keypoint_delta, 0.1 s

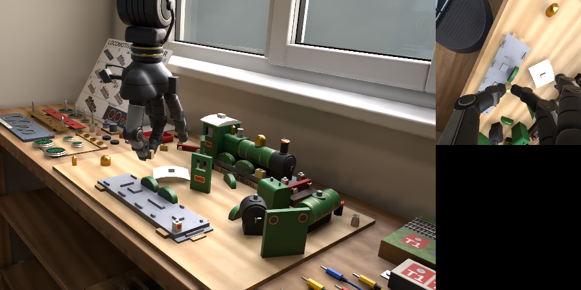R -124 275 821, 2 100 5, 36 -5 93, 6, tips 0 -16 175, 30 101 174, 0 14 177, -30 101 174. Camera 397, 2 30 95, 100 -7 0

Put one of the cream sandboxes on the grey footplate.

R515521439500500507504501490t500510496i500498501m500483492r500498501
